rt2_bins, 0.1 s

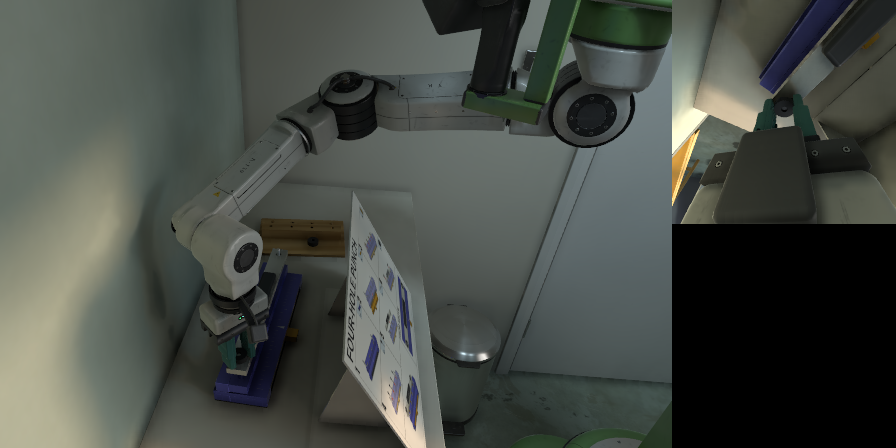R 693 423 112, 0 0 -100, -29 -96 0, 27. Base. Camera 303 832 769, 39 -72 -57, -86 -51 5

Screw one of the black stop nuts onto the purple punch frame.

0 128 128 128 128 128 87 255 128 128 128
